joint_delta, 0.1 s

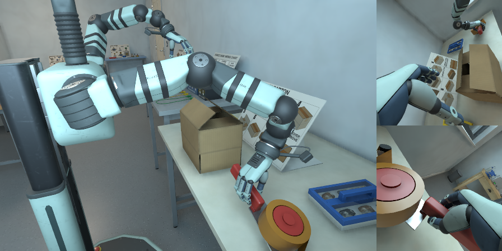R joints 105 2 -46 62 -71 -70 -157, 453 -383 872, 0 -2 -100, -98 -20 1, 16, tips 14 30 104, 17 60 105, 4 59 105, -11 57 102. L joints 170 49 37 110 35 -40 -61, 445 185 1186, 8 -9 -99, -64 76 -12, 81, tips 13 10 103, 18 -89 104, 3 -89 105, -11 -90 102. Torso joints 706. Base. Camera 146 -786 1282, 29 88 -38, 94 -33 -5

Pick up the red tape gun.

R551509517516484453520485t502526487i499487496m500493498r501495498 Lt500500500i500500500m500500500r500500500 B500500500
